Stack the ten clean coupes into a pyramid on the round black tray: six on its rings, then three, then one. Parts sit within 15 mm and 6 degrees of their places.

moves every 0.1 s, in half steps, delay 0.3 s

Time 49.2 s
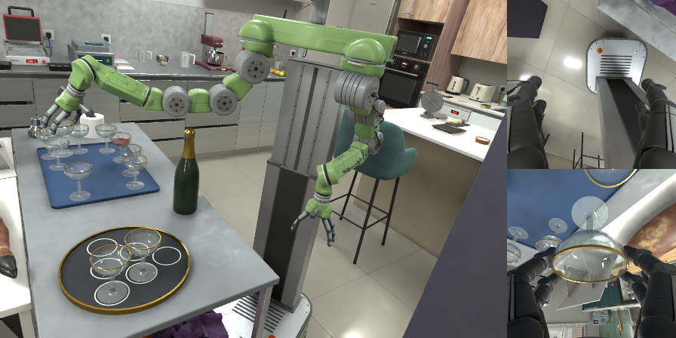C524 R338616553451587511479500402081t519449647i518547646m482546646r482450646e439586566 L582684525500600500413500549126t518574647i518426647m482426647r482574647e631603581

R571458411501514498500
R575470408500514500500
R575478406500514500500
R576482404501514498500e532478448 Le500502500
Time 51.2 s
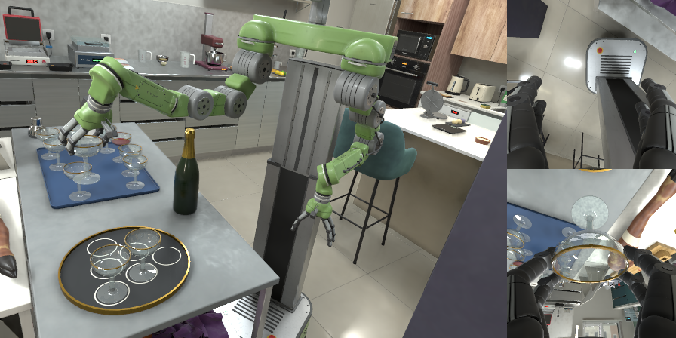C524 R389603486457586527447500415081t519449647i518547646m482546646r482450646e461574527 L582684525500600500413500549126t518574647i518426647m482426647r482574647e631604581

B515533500
B521545500
B525553500
B527556500
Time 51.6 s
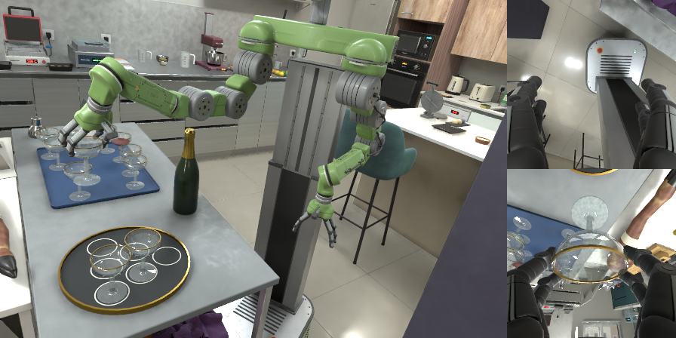C524 R391604483458587526447500415081t519449647i518547646m482546646r482450646e463574524 L584683521501600499413501549126t518574647i518426647m482426647r482574647e633604578

B527555500
B524551500
B520542500
B515531500
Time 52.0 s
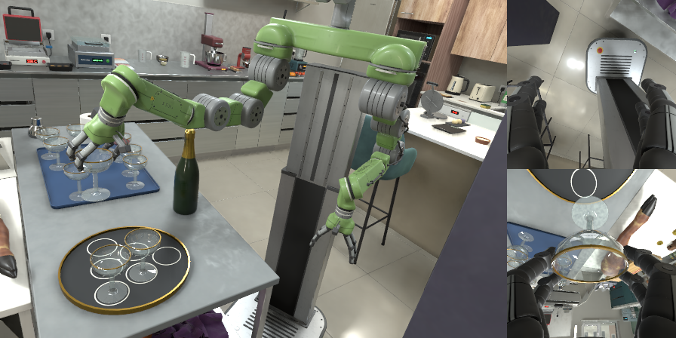C524 R407603461457586527447500415081t519449647i518547646m482546646r482450646e476574506 L599684500500600500413500549126t518574647i518426647m482426647r482574647e645604561

B508517500
hold
R497498509
hold
